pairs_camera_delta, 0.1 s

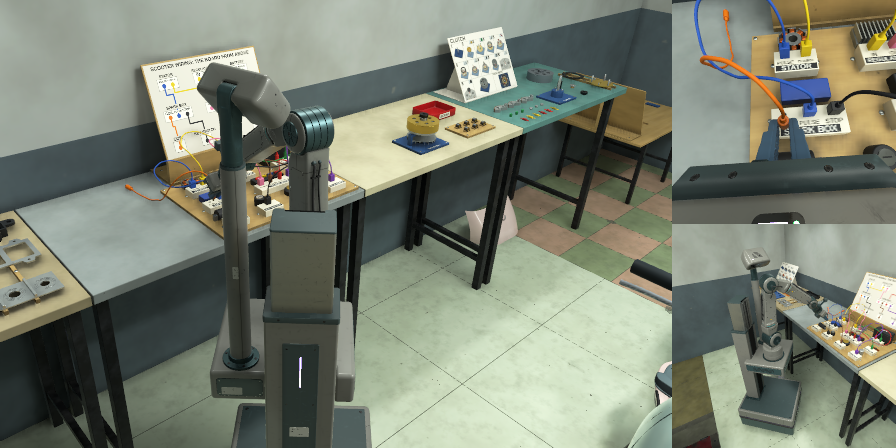R -361 -90 1878, -47 39 79, 74 -31 59, 12. Base. Camera 1808, 4 -86 -50

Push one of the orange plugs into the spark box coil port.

position x=-13 y=-4 z=+15 rotation rx=-0.1 ry=+0.0 rz=-0.1 grip=-12 | base forward=+0 left=+0 turn_left=+0.0
